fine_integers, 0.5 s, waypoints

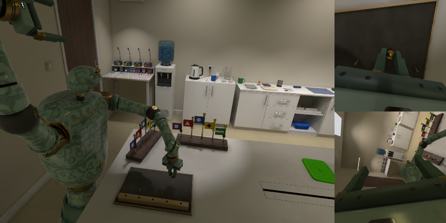R 208 -246 894, 25 95 -21, 46 -31 -84, 110. L 547 96 77, 3 8 -100, 96 -27 1, 20. Base. Camera 682 -847 901, -17 90 -40, 98 20 3
20759,-24645,89415,-18007,-2618,-5738,11000,54698,9573,7719,-24646,-18719,-1140,1951,0,0,0

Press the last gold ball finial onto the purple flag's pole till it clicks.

20751,-24622,89417,-18014,-2618,-5741,11000,55789,28769,12885,-28775,-11860,-1300,0,-1,-3,-2
